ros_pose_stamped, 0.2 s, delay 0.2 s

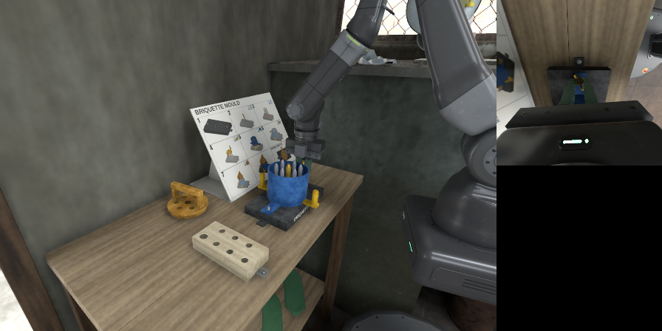R 459 -130 57, -1 0 -100, -99 17 1, 16. Camera 332 614 418, 36 -84 -41, -92 -39 0
pose: {position: {x: 0.4585, y: -0.1295, z: 0.0572}, orientation: {x: 0.646, y: -0.764, z: -0.002, w: 0.003}}
gripper: {position: 0.0160}

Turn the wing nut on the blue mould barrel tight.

pose: {position: {x: 0.4589, y: -0.1295, z: 0.0576}, orientation: {x: 0.391, y: -0.920, z: 0.000, w: 0.001}}
